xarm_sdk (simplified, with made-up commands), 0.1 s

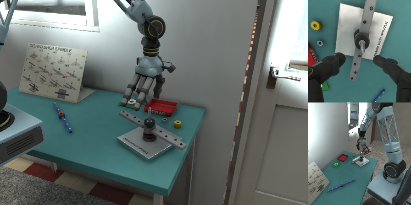R 576 -229 212, -1 0 -100, -100 0 1, 54, tips 0 -40 176, 30 125 157, 0 37 178, -30 125 157. Camera -197 -793 669, 73 52 -45, 58 -81 1
arm.set_servo_cartesian([576.1, -229.3, 211.9, 179.7, 0.1, -90.2])
arm.set_gripper_position(299)
arm.move_thumb(0.0, -39.8, 175.5)
arm.move_index(30.3, 125.0, 156.6)
arm.move_middle(0.0, 37.1, 177.7)
arm.move_ring(-30.3, 124.7, 156.9)

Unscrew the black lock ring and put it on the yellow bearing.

arm.set_servo_cartesian([567.8, -231.3, 172.8, 179.4, -0.4, -93.2])
arm.set_gripper_position(300)
arm.move_thumb(0.0, -40.1, 175.5)
arm.move_index(30.3, 124.8, 156.9)
arm.move_middle(0.0, 37.3, 177.6)
arm.move_ring(-30.3, 124.9, 157.3)
